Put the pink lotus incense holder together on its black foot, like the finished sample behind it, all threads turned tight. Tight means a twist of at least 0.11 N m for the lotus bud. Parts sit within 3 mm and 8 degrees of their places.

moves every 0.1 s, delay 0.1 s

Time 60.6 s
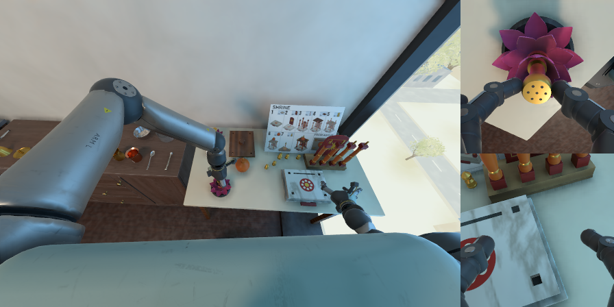C555 R628680326525557578595500470083t500449645i523602629m500550647r477602629e636584223 L486681333499600500546501411027t500523645i523422645m500478647r477422645e436554323

Lt500506500i500492496m500495500r500492496
Li500486492m500495500r500486492
Lt500503500i500481488r500484491
Li500487491m500499500r500485490
L500498499i500489492r500488491
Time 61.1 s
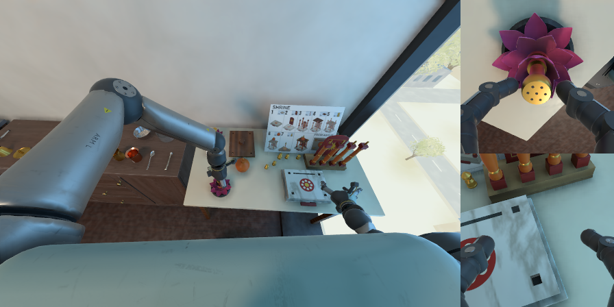C555 R628680326525557578595500470083t500449645i523602629m500550647r477602629e636584223 L486681333500600500546501411037t500528645i523407637m500473647r477408638e436554323

L499497499500496500500i500493494r500492493
L499497499500478499500
L499499499500457499500e483521497
L499500499500447500500i500498499r500498499e478530494
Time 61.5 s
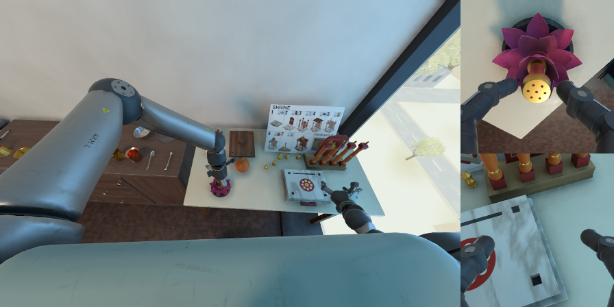C555 R628680326525557578595500470083t500449645i523602629m500550647r477602629e636584223 L486680333500600500565500424036t500528645i523399630m500474647r477399630e432558322

L498500499500446500500
L498500499501446500500
L499500498501446500500
L500499498500446499500
